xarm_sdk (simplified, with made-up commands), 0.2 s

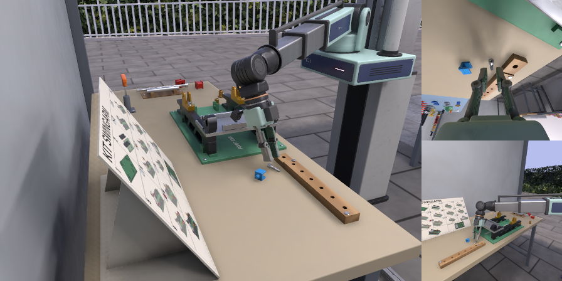R 629 472 844, -16 34 -93, -90 -43 0, 19. Base. Camera 1015 1127 1237, -28 -86 -43, -95 33 -3
arm.set_servo_cartesian([629.1, 472.0, 843.5, -179.7, 21.9, -64.6])
arm.set_gripper_position(165)
base.move(0.0, 0.0, 0.0)

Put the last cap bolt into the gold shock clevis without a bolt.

arm.set_servo_cartesian([629.5, 471.2, 825.4, -179.7, 21.9, -64.6])
base.move(0.0, 0.1, 0.0)
